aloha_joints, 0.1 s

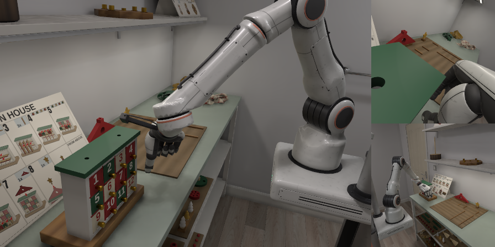R joints -42 28 106 -70 78 126, 565 222 956, 23 -3 -97, 28 -95 10, 15, tips 22 42 176, 23 93 177, 9 62 104, -14 57 92, -30 56 83. Torso joints 568. Base. Camera 232 948 1427, 27 -88 -38, -94 -32 7
[-0.734, 0.491, 1.855, -1.229, 1.364, 2.196, 0.11, 0.022, 0.042, 0.176, 0.023, 0.093, 0.177, 0.009, 0.062, 0.104, -0.014, 0.057, 0.092, -0.030, 0.056, 0.083, 0.568, 0.000, 0.000, 0.000]

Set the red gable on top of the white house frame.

[-0.620, 0.498, 1.803, -1.246, 1.325, 1.934, 0.16, 0.021, 0.036, 0.177, 0.022, 0.097, 0.178, 0.009, 0.062, 0.105, -0.014, 0.057, 0.093, -0.030, 0.056, 0.084, 0.568, 0.000, 0.000, 0.000]
